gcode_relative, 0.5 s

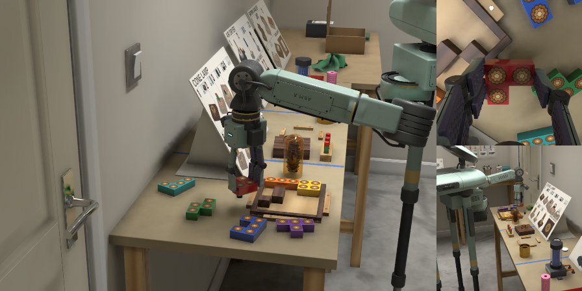R 703 195 79, 0 0 -100, 91 41 0, 54. Base. Camera 1008 1533 680, -17 -92 -35, -98 18 0

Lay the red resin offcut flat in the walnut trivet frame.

G91 G1 X-41.1 Y14.2 Z-2.4 A0.2 B0.0 C-33.5 S44.6
